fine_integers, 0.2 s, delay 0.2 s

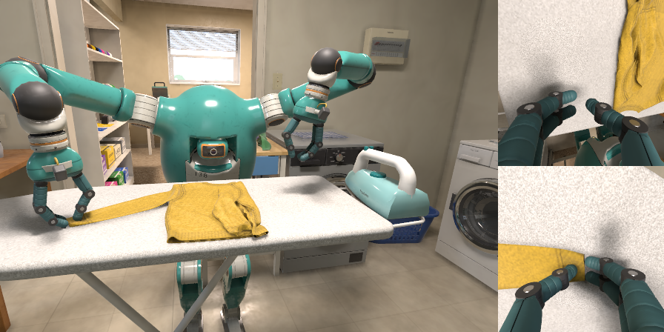R 518 -337 896, -4 6 -100, 49 -87 -7, 10, tips 0 -14 145, 12 14 146, -12 13 146. L 443 193 996, -1 -24 -97, -7 -97 24, 12, tips 0 15 145, 12 -14 146, -12 -14 146. Camera 1115 -94 1165, -94 22 -28, 22 98 2
51818,-33695,89615,-29712,-7834,292,1007,0,-1368,14543,1151,1351,14596,-1151,1346,14597,44292,19299,99599,28948,-970,-96,1183,0,1510,14536,1152,-1378,14645,-1151,-1390,14633

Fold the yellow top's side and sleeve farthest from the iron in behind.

51627,-33379,89426,-29690,-7838,329,0,0,-596,14553,1151,643,14663,-1152,638,14663,44315,19282,99598,28948,-969,-99,1219,0,1578,14531,1151,-1410,14657,-1152,-1422,14645
